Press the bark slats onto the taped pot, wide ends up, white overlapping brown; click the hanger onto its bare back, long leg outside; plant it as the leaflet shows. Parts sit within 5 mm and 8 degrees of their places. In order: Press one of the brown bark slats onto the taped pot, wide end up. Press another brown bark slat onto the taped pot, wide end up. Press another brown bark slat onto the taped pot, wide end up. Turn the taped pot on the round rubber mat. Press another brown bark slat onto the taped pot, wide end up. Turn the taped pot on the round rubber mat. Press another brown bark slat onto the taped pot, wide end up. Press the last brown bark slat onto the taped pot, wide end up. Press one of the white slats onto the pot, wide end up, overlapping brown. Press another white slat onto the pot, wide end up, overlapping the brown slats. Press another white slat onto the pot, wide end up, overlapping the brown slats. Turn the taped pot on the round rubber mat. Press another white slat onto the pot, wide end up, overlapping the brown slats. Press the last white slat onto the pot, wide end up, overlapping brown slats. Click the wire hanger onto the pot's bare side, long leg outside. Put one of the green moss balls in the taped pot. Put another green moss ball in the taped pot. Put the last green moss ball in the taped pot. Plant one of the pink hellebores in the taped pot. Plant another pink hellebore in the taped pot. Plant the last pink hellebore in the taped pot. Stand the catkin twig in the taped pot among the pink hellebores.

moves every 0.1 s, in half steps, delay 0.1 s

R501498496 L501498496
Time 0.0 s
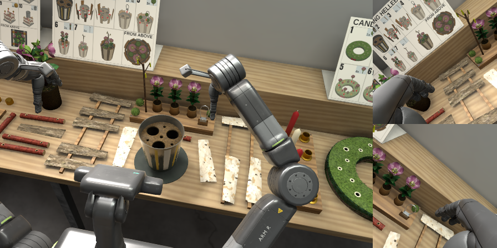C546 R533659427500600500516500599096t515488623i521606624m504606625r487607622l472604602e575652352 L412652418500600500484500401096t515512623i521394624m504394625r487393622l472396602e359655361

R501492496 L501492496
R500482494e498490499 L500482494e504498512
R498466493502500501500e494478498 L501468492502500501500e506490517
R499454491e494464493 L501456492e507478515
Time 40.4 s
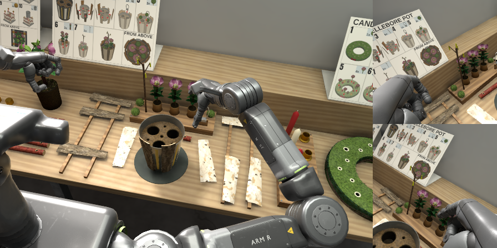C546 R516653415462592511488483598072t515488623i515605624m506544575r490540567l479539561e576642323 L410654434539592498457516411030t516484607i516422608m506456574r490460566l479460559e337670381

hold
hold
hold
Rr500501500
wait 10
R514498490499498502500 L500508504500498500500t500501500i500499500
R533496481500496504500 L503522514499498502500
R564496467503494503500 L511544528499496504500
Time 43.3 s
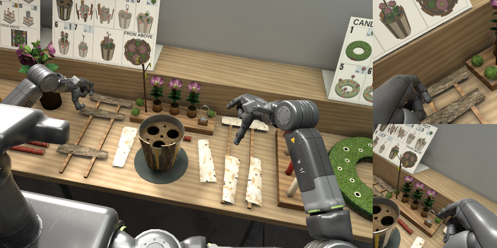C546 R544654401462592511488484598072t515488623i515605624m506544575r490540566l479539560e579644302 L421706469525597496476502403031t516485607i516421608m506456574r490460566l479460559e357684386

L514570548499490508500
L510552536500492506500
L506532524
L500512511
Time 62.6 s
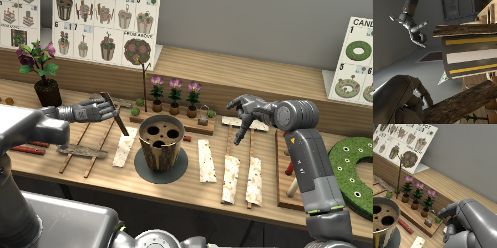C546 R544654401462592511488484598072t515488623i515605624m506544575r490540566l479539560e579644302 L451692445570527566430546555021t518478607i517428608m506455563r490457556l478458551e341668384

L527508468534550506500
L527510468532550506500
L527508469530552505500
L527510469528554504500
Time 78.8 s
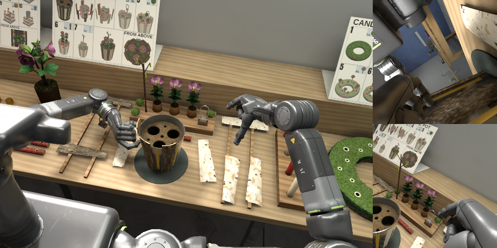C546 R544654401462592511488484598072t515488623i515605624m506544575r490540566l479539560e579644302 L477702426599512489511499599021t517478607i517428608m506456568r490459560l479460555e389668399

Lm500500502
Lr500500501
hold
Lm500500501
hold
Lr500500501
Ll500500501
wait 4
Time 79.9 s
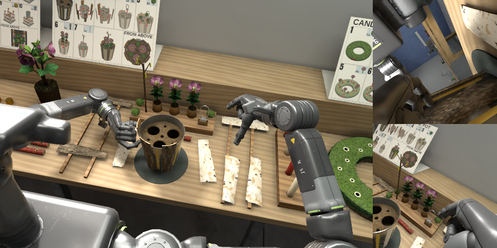C546 R544654401462592511488484598072t515488623i515605624m506544575r490540566l479539560e579644302 L477702426599512489511499599021t517478606i517428608m506457571r490459563l478461557e389668399

hold
hold
hold
hold
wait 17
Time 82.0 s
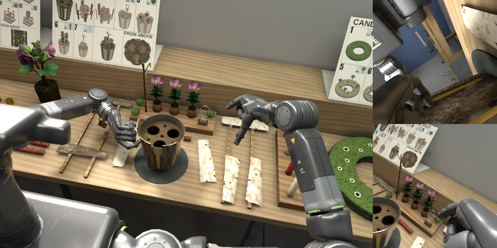C546 R544654401462592511488484598072t515488623i515605624m506544575r490540566l479539560e579644302 L477702426599512489511499599021t517478606i517428608m506457571r490459563l478461557e389668399

hold
hold
hold
hold
hold
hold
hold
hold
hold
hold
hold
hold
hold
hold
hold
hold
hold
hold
Lt501499500
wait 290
R495492502497500507500t500504501i500490502 Lt500499500i500501499
R492486505496500516500t500510502i500484502 Lt500499500i500501500
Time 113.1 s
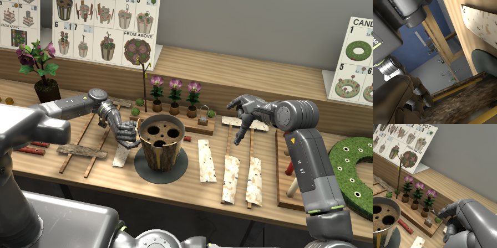C546 R544654401462592511488484598072t515488623i515605624m506544575r490540566l479539560e579644302 L477702426599512489511499599021t517479606i517428608m506457571r490459563l478461557e389668399

R486478514491502529500t500511501i500484501 Lt500501500i500499500
R482472519489504541500t500513500i500488500 Lt500502500i500498500
R478468524485504552500t500510500i500489500 Lt500503500i500497500
R476464525482504557500t500511500i500488500 L496498499t499505501i499494500m500500501r500500501l500500501
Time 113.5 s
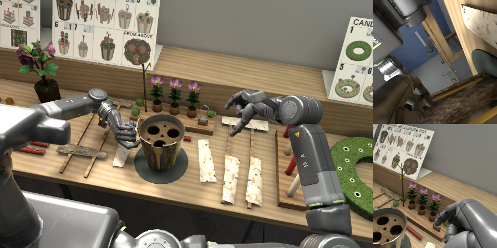C546 R542650403446584506492487599051t515500625i515588625m506544575r490540566l479539560e579645306 L477702426599512489511499599022t517479606i517427608m506457571r490459563l478461557e389668399

R474464524482504557500t500512500i500494500e498502527 L490496498m500500502r500500502
R474464524482504557500t500511500i500495500e497502525 L481496499m500500503l500500502
R471464525482504559500t500499500e497506525 L468492501
R471466525482504557500t500507499i501487498m500500498r500500499l500500499 L456490503498498499500r500501501l501500501
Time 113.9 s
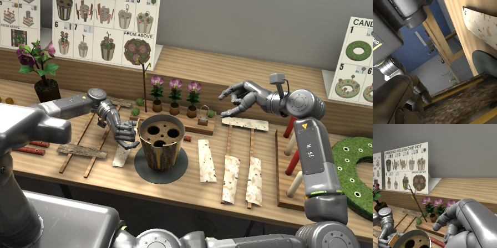C546 R536642409417556499498498600032t515514625i515578626m506543575r490540566l479539560e579645312 L476702426599512490511499599030t516484607i516422608m506457572r490459565l478461558e387668399

R471466525482504557500t499500500i500499500m500500499r500499500l501500500 L447484505493492502500m500500501
R472466523482504557500t500504500m500500501r500499500 L447480505487484506500
R474470524481504557500t500502500m500500501 L451480505477472509500e416484491
R478472524477504555500 L460482504468464511500
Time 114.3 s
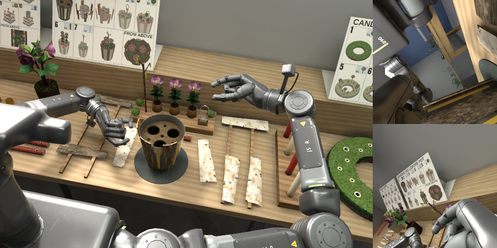C546 R530634414402518497498511599027t515516624i516573625m506543574r490540566l479539560e578648317 L466700428599514495505504600030t516484607i516421608m506457574r490460566l479461559e376666399

R487476523469502553500r500501500 L466486504463460512500
R493480523464498549500 L468488505459458512500
R499482525463496548500 L466490504457458511500
R499482525461496547500 L464492504457458511500
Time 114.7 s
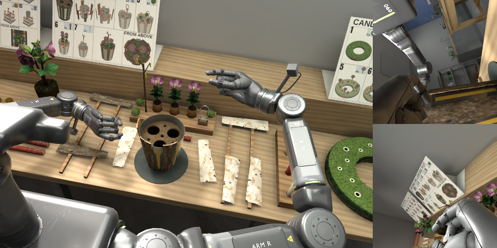C546 R527628419402481498492529595026t515518624i515575626m506543574r490540566l479539560e577650320 L459697430596524517477527593030t516484607i516421608m506457574r490460566l479461559e358664395

R500482523459496546500 L463498501455460511500
R500482522460496544500 L461500500456460509500
R500484522460498544500e498500512 L460506498456460509500
R498486521460498544500e499500504 L458510497456460509500
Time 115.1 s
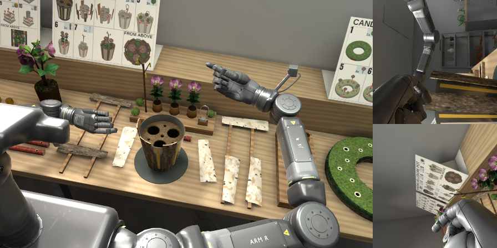C546 R528624425413451505476550583026t515518624i515575626m506543574r490540566l479539560e576652324 L452698431586539533450550571030t516484607i516421608m506457574r490460566l479461559e344662388

R498490521460498544500e499498502 L459514495455460506500
R498496521458498544500 L459514495457458507500
R501502520455500540500 L459520495457458507500
R499506519453502538500 L459520495457458505500
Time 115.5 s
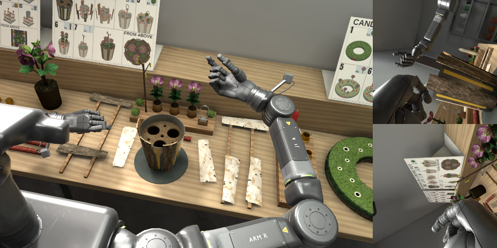C546 R529621430432430522458562566026t515518624i515575626m506543574r490540566l479539560e576652325 L443701431572556541431564535030t516484607i516421608m506457574r490460566l479461559e334661380

R502508518453502538500 L462524494456458504500
R499510519453502540500 L464522495456458504500
R501508520453502540500 L465524495457458505500
R499510519453502540500 L465524495457456505500
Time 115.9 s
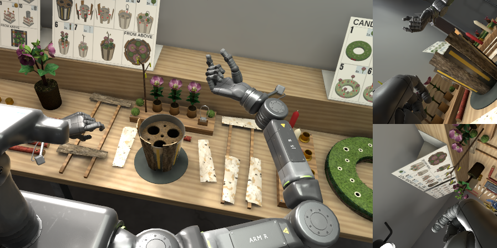C546 R530623436452425547440566545026t515518624i515575626m506543574r490540566l479539560e576651323 L435707430557571541425565492030t516484607i516421608m506457574r490460566l479461559e327663373

R496512516453504538500 L467524498458456503500
R492516514453506538500 L467522498458456503500
R489522511453508538500 L468522501457456505500
R486526510452510537500 L470520501459456506500
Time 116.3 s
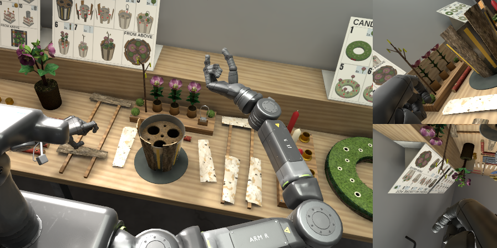C546 R531626440473435571424559526026t515518624i515575626m506543574r490540566l479539560e576649323 L428712430544584532432555452030t516484607i516421608m506457574r490460566l479461559e323672365

R486528510452512537500 L471518502459454506500
R485526511452514537500 L471518502459454508500
R483528511453514538500 L473516503460454510500
R482526508453514538500 L473514503462456511500
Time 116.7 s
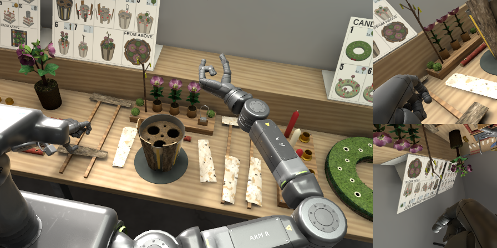C546 R529633444494458591412544515026t515518624i515575626m506543574r490540566l479539560e577643322 L422717429533593518451533419030t516484607i516421608m506457574r490460566l479461559e325676363

R478530507453514538500 L476512502464456510500
R475530503454518536500 L477512500469460509500
R470534499456520537500 L483508500477472509500
R467532496456522537500 L487504499485482507500
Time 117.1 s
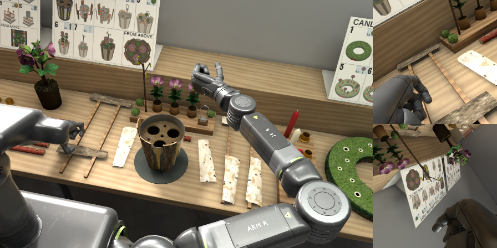C546 R526641446512490599404525514026t515518624i515575626m506543574r490540566l479539560e575631324 L417720429524597502476508403030t516484607i516421608m506457574r490460566l479461559e329678368

R466534494456524537500e476444523 L494500500492490503500
R466534494456524537500
R464536493456524537500
R464530493459526536500
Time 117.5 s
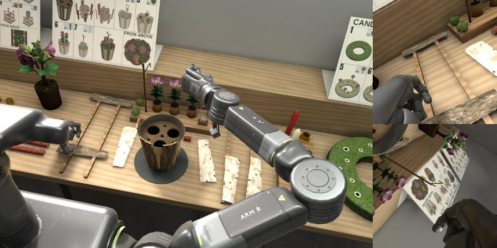C546 R520649445526525593403505525026t515518624i515575626m506543574r490540566l479539560e570620329 L415721429521598497485500401030t516484607i516421608m506457574r490460566l479461559e330679369

R462530488460528536500e478478530
R460530482460530536500e486502531
R459532478460530536500e488508532
R457530477460530536500e482494532
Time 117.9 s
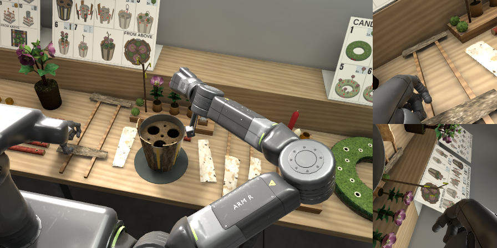C546 R513657442532557576411491544026t515518624i515575626m506543574r490540566l479539560e566615335 L415721429521598497485500401030t516484607i516421608m506457574r490460566l479461559e331679369

R457530477460530536500e478486530
R458528475461532534500e476486529
R458526471461532534500e477488528
R456522468463532535500e478490524
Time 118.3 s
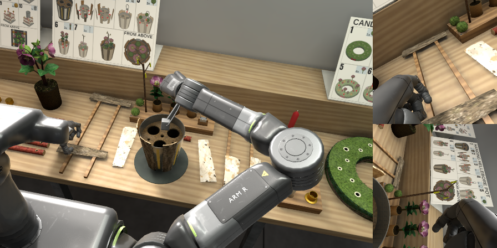C546 R504665437528582550426485565026t515518624i515575626m506543574r490540566l479539560e561613341 L415721429521598497485500401030t516484607i516421608m506457574r490460566l479461559e331679369

R458522465461534534500
R459522461462534533500
R460518464465532530500
R464518465468528527500
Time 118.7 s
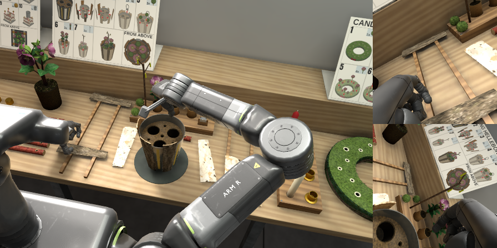C546 R495671429514597520447490584026t515518624i515575626m506543574r490540566l479539560e557612345 L415721429521598497485500401030t516484607i516421608m506457574r490460566l479461559e330679370

R474512473475522520500
R484506481484514515500
R493502491
hold
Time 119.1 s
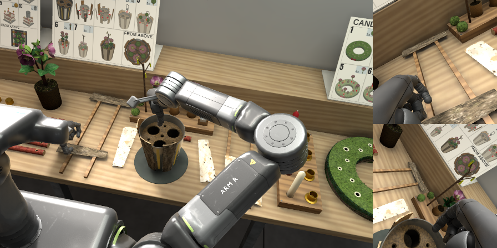C546 R489674423501600501462499592026t515518624i515575626m506543574r490540566l479539560e556612348 L415721429521598497485500401030t516484607i516421608m506457574r490460566l479461559e330679370

R501498498500500500500
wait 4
L503498499
hold
hold
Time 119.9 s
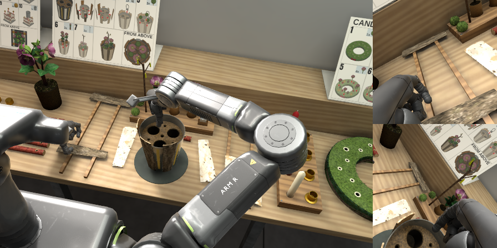C546 R488674423500600500462500593026t515518624i515575626m506543574r490540566l479539560e556612348 L415721429521598497485500401030t516484607i516421608m506457574r490460566l479461559e331679370

hold
R500508496
R500518496
R501534496e500508506
R503546499e499510508
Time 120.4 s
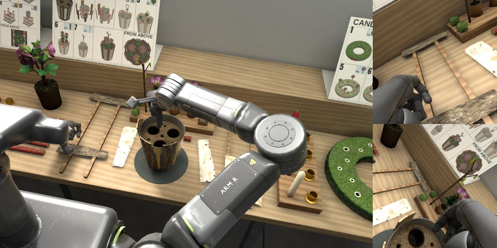C546 R488676422500600500462500593026t515518624i515575626m506543574r490540566l479539560e556613348 L415721429521598497485500401030t516484607i516421608m506457574r490460566l479461559e331679370

R503558497
R501566496
R501564496
R501558498
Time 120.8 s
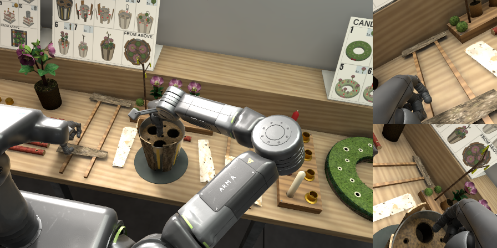C546 R489687422500600500462500593026t515518624i515575626m506543574r490540566l479539560e556617351 L415721429521598497485500401030t516484607i516421608m506457574r490460566l479461559e331679370

R499544497
R499532497
R501520498e498506506
R501512498
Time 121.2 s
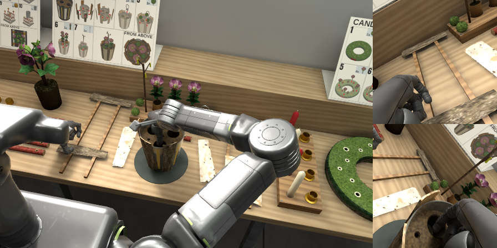C546 R489697422500600500462500593026t515518624i515575626m506543574r490540566l479539560e556622353 L415721429521598497485500401030t516484607i516421608m506457574r490460566l479461559e331679370

hold
hold
hold
Rt500505500i500494500
Rt500511500i500488500
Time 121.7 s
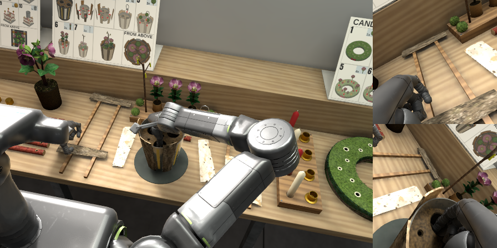C546 R489699422500600500462500593026t515518624i515575626m506543574r490540566l479539560e556622354 L415721429521598497485500401030t516484607i516421608m506457574r490460566l479461559e331679370

Rt500511500i500487500
Rt500510500i500494500
Rt500499500i500497499
Rt501512496i502485495m500500498r500500498l500500499
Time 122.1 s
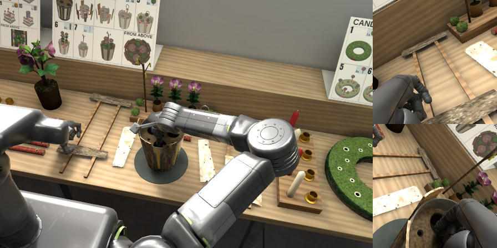C546 R489699422500600500462500593013t515527625i515566626m506543574r490540566l479539560e556622354 L415721429521598497485500401030t516484607i516421608m506457574r490460566l479461559e331679370

Rt502524491i504473489m500500497r500500497l500500497
Rt504534486i506466484m500500497
Rm500500497r500500497
Rm500500497r500500497l501500498
Rm500500497l501501498
Ri506467484m500500497r500500497l501501498
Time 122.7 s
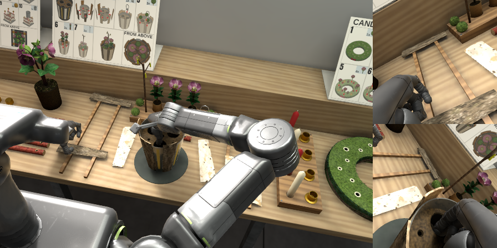C546 R489699422500600500462500593010t514528624i516564625m506544570r490540562l479539556e556622354 L415721429521598497485500401030t516484607i516421608m506457574r490460566l479461559e331679370

Rm500500497r500500497l500500498
R501498498
Rm500500497r500501497l500500498
hold
R501498498500504500500
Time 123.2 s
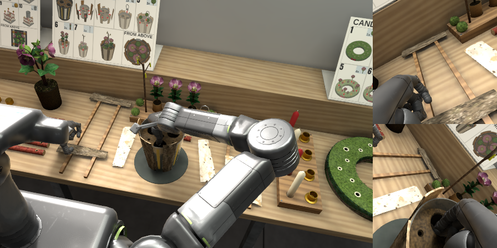C546 R489699422500600500462500593011t514528624i515564625m506544565r491541558l479540553e556622354 L415721429521598497485500401030t516484607i516421608m506457574r490460566l479461559e331679370

R501498498500508500500t505533486m500501498r499501499l500501499
R500498500500516500500
R499498502500524500500
R499496504500530500500t507533486i506467485r500501499l500501499
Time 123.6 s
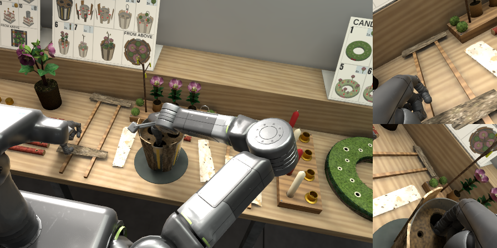C546 R488699423500600500469500595011t513528624i515564625m506545563r490542557l479541552e555622354 L415721429521598497485500401030t516484607i516421608m506457574r490460566l479461559e331679370

R500496504500536500500
R500496504500540500500e478494519
R499498504500540500500t509532487i505468486r500501500
R500498504500540500500t511532487i505470486
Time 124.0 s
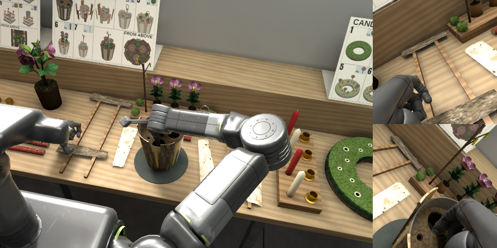C546 R488699424500600500493500600011t510528624i517563625m506545563r490542556l478542551e552622357 L415721429521598497485500401030t516484607i516421608m506457574r490460566l479461559e331679370

R501498503500542500500t512531488i504471487
R503498503500542500500t514529489i504473488
R501496503501540498500t515528490i505475490e467492524
R500496504501540498500t515527491i503476490
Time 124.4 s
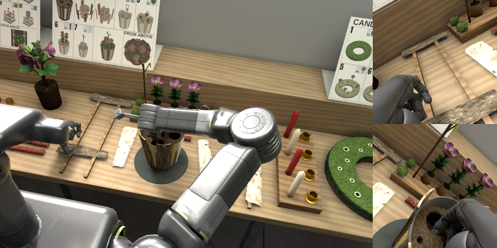C546 R488699425499600500521500598011t508527623i517563625m506545563r490543556l478542551e548622361 L415721429521598497485500401030t516484607i516421608m506457574r490460566l479461559e331679370

R500498504500542500500t515527491
R503498503500542500500t514531488i500472487
R504498501500540500500t515533487i501470486e466496521
R504498501498540499500t516533486
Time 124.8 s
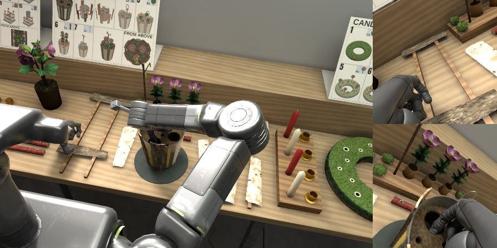C546 R489699426500600501547499588011t510527624i519563625m506545563r490543556l478542551e542622366 L415721429521598497485500401030t516484607i516421608m506457574r490460566l479461559e331679370

R504498501498540499500t517533487i503471487
R504498501500542500500t517532487i504473488
R504498501500542500500t514531488i504474489
R506498502500542500500t513530488i505475490
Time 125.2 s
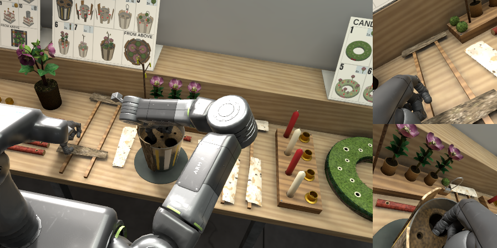C546 R489699427500600500569500572012t515527624i515563625m506545563r490543556l478542551e536622370 L415721429521598497485500401030t516484607i516421608m506457574r490460566l479461559e331679370

R506498502500540500500t510529489i504476490e468500516
R507498503500540500500t507530489i503475490
R507498503500540500500t503532487i501470486
R506498500500540500500t503531488i503472488
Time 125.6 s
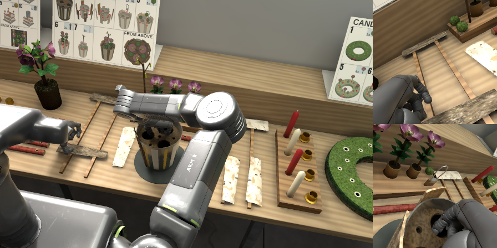C546 R490699428500600500587500550012t524527624i524563626m506545563r490543556l478542551e530622373 L415721429521598497485500401030t516484607i516421608m506457574r490460566l479461559e331679370

R506500502500540500500t501534486i496466482
R505498498500540500500i502466483
R507498498500540500500t510532487i506471487
R507498498500540500500t509531488i505472488
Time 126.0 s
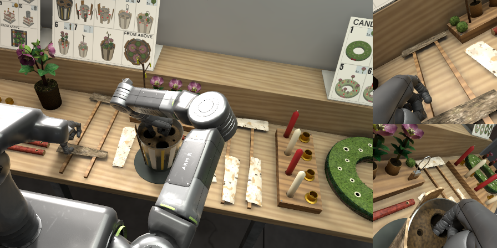C546 R491699428500600500597500525011t516528624i515564625m506545563r490543556l478542551e525625375 L415721429521598497485500401030t516484607i516421608m506457574r490460566l479461559e331679370

R510498497500540500500t509530488i505473489e479508509
R510498497500540500500e477504509
R510498497500540500500t508528489e479512511
R508498497500540500500i504474489e484516509
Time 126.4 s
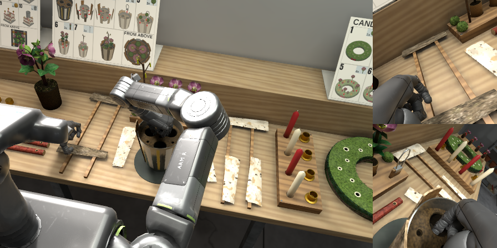C546 R493699428500600500600500498011t517528624i516564626m506545563r490543556l478542551e521626377 L415721429521598497485500401030t516484607i516421608m506457574r490460566l479461559e331679370

R506498496500536500500
R506498496500530500500i504475490
R506498496500522500500t508528490
R503498497500514500500
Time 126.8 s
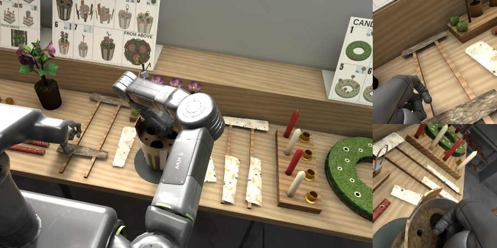C546 R493699428500600500597500475012t516527624i515564625m506545563r490543556l478542551e519629379 L415721429521598497485500401030t516484607i516421608m506457574r490460566l479461559e331679370

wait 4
R503498497
hold
hold
Rt504514496i502487496
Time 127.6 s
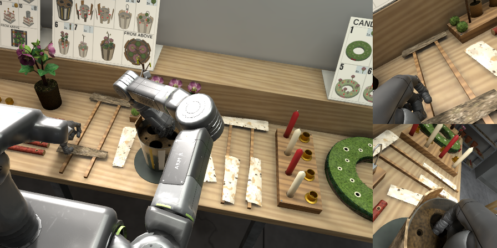C546 R494699428500600500596500472012t517527624i516564625m506545563r490543556l478542551e519630379 L415721429521598497485500401030t516484607i516421608m506457574r490460566l479461559e331679370

Rt499500500i499500500
Rt500499500i500501500
Rt500499500i500502500
Rt501499500i500502500
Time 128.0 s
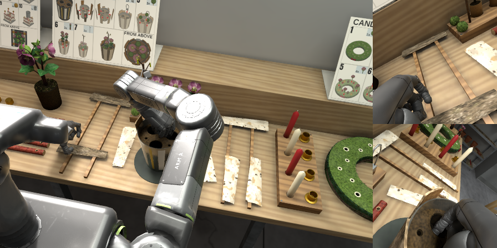C546 R494699428500600500596500471015t516525624i516565626m506545563r490543556l478542551e519630379 L415721429521598497485500401030t516484607i516421608m506457574r490460566l479461559e331679370

Rt501498500i500502500
Rt500492500i500508500m500499504r500498503l501498502
Rt499493500m500498507r500497504l501497503
Rt499496500m500498508r500498506l501498506
Rt499500500i499502500m500500506l500499504
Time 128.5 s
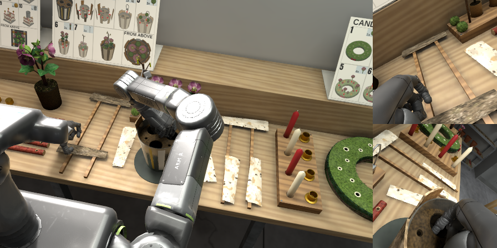C546 R494699428500600500596500471024t516519624i516572626m506543566r490541558l479540553e519630379 L415721429521598497485500401030t516484607i516421608m506457574r490460566l479461559e331679370

Rm500501505r500500503
Rr500500502l500500502
R503494499t500499500i500501500r500500502
R503488499r500500502
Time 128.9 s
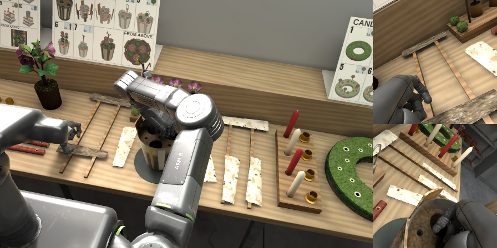C546 R494699428500600500596500471025t515519624i515574626m506543573r490540563l479539557e519630379 L415721429521598497485500401030t516484607i516421608m506457574r490460566l479461559e331679370

R501476498r500500502l500500502
R501462496
R501446496
R503432497e495456490
